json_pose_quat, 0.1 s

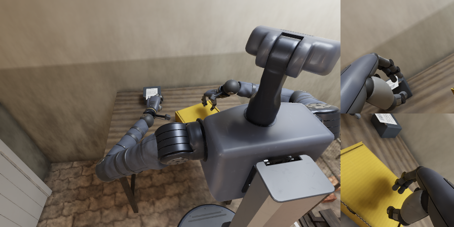R 523 -45 122, 3 2 -100, 89 46 4, 34, tips 15 23 124, 23 72 125, 7 73 125, -10 40 66, -22 39 59. L 609 221 116, 63 -31 -71, -71 15 -69, 27, tips 15 -26 124, 24 -69 126, 6 -68 125, -10 -40 66, -21 -39 60. Base. Camera -278 274 873, 72 -9 -69, -16 -99 -4
{"right": {"position": [0.523, -0.045, 0.122], "rotation": [0.008, 0.521, 0.853, 0.018], "gripper": 0.034, "thumb": [0.015, 0.023, 0.124], "index": [0.023, 0.072, 0.125], "middle": [0.007, 0.073, 0.125], "ring": [-0.010, 0.040, 0.066], "little": [-0.022, 0.039, 0.059]}, "left": {"position": [0.609, 0.221, 0.116], "rotation": [0.172, -0.559, 0.737, -0.337], "gripper": 0.027, "thumb": [0.015, -0.026, 0.124], "index": [0.024, -0.069, 0.126], "middle": [0.006, -0.068, 0.125], "ring": [-0.010, -0.040, 0.066], "little": [-0.021, -0.039, 0.060]}, "base": [0.000, 0.000, 0.000]}

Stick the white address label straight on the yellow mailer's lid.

{"right": {"position": [0.542, -0.060, 0.124], "rotation": [0.006, 0.530, 0.848, 0.010], "gripper": 0.030, "thumb": [0.015, 0.027, 0.123], "index": [0.023, 0.070, 0.125], "middle": [0.007, 0.070, 0.124], "ring": [-0.010, 0.041, 0.065], "little": [-0.021, 0.039, 0.058]}, "left": {"position": [0.641, 0.251, 0.113], "rotation": [0.233, -0.595, 0.702, -0.315], "gripper": 0.030, "thumb": [0.015, -0.024, 0.124], "middle": [0.006, -0.070, 0.125]}}
